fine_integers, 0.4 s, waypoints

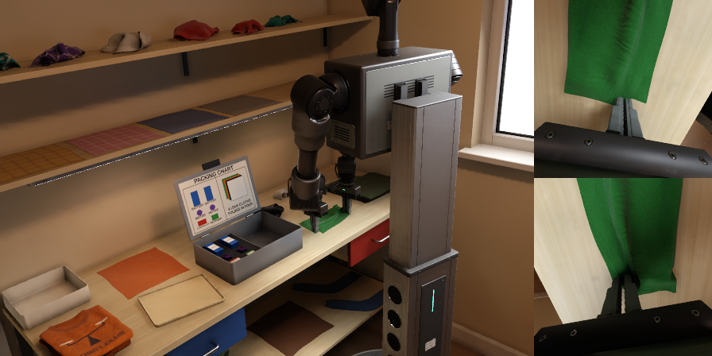R 464 -165 794, 0 0 -100, 95 32 0, 7. L 411 40 794, 0 0 -100, -98 -22 0, 2. Base. Camera -1119 1072 1746, 82 -44 -36, -50 -86 -7
46371,-16537,79427,18314,25510,60,680,41110,4043,79370,-24538,19614,-62,231,0,0,0

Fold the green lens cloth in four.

46820,-16463,79197,18329,25530,34,467,41586,4146,79259,-24533,19616,-45,391,6,0,2
